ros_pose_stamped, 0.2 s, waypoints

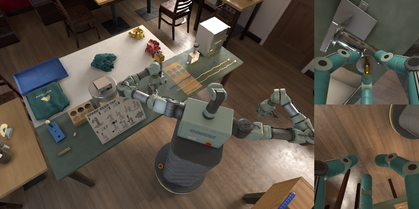R 318 -408 266, 0 0 -100, 0 100 0, 31, tips 0 -24 147, 20 12 147, -20 12 146. L 361 422 183, 1 -1 -100, 46 -89 2, 26, tips 0 22 146, 18 -11 146, -18 -10 146. Base. Camera -533 151 1385, 52 14 -85, 30 -95 3
right_pose: {position: {x: 0.3178, y: -0.4084, z: 0.2657}, orientation: {x: -0.001, y: -1.000, z: 0.000, w: 0.002}}
right_gripper: {position: 0.0307}
right_thumb: {thumb_x: 0.0000, thumb_y: -0.0237, thumb_z: 0.1467}
right_index: {index_x: 0.0201, index_y: 0.0116, index_z: 0.1466}
right_middle: {middle_x: -0.0200, middle_y: 0.0117, middle_z: 0.1464}
left_pose: {position: {x: 0.3606, y: 0.4216, z: 0.1833}, orientation: {x: 0.971, y: 0.238, z: 0.005, w: 0.008}}
left_gripper: {position: 0.0261}
left_thumb: {thumb_x: 0.0000, thumb_y: 0.0219, thumb_z: 0.1457}
left_index: {index_x: 0.0180, index_y: -0.0106, index_z: 0.1463}
left_middle: {middle_x: -0.0179, middle_y: -0.0100, middle_z: 0.1464}
base: {forward: 0.0000, left: 0.0000, turn_left: 0.000}

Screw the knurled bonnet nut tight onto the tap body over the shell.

right_pose: {position: {x: 0.3176, y: -0.4081, z: 0.2659}, orientation: {x: -0.001, y: -1.000, z: 0.000, w: 0.001}}
right_gripper: {position: 0.0306}
right_thumb: {thumb_x: 0.0000, thumb_y: -0.0230, thumb_z: 0.1464}
right_index: {index_x: 0.0206, index_y: 0.0113, index_z: 0.1464}
right_middle: {middle_x: -0.0206, middle_y: 0.0122, middle_z: 0.1465}
left_pose: {position: {x: 0.3599, y: 0.4221, z: 0.1824}, orientation: {x: 0.972, y: 0.236, z: 0.005, w: 0.007}}
left_gripper: {position: 0.0301}
left_thumb: {thumb_x: 0.0000, thumb_y: 0.0246, thumb_z: 0.1459}
left_index: {index_x: 0.0206, index_y: -0.0117, index_z: 0.1465}
left_middle: {middle_x: -0.0201, middle_y: -0.0111, middle_z: 0.1465}
base: {forward: -0.0001, left: 0.0001, turn_left: 0.000}
